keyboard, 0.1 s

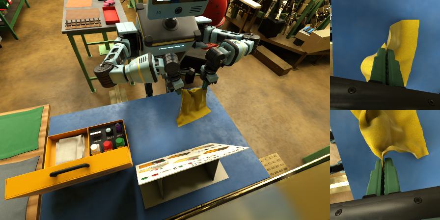R 114 644 618, 28 95 9, 32 -1 -95, 2. L 272 662 681, 1 100 0, 33 0 -95, 2. Base. Camera 812, 5 80 60, 100 -6 0

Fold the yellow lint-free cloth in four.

R> a3 r13 w5 z3 L> a1 r13 w4 x1
